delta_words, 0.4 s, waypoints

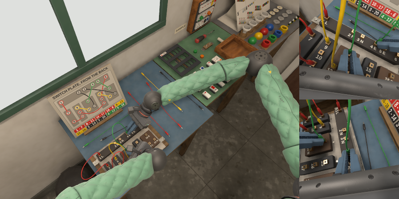R -86 963 397, -56 70 -44, -62 0 79, 7. L -85 964 296, -60 70 38, 53 0 85, 7. Base. Camera 1028, 2 86 52, 100 -2 0

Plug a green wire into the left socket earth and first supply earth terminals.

R right 1 down 8 near 1 tipaway 0 close 7 L down 2 tipaway 0 close 7
